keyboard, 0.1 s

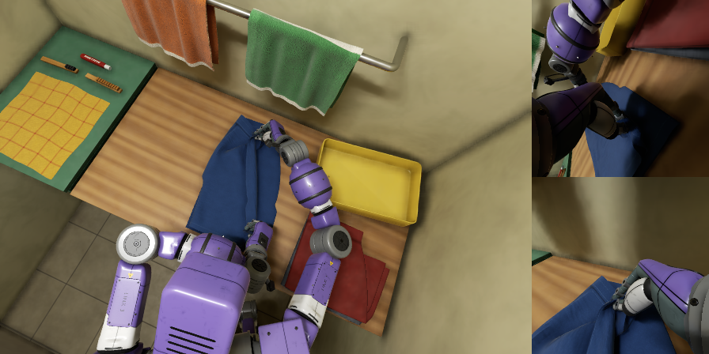R 21 944 495, -63 76 15, 22 -1 98, 0, tips 14 37 125, 22 51 126, 2 49 125, -13 47 121. L 7 948 136, -38 88 27, -57 0 -82, 0, tips 16 -36 125, 22 -52 126, 7 -52 126, -12 -47 122. Base. Camera 987, 5 94 33, 100 -5 0

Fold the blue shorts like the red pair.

L> s1 x1
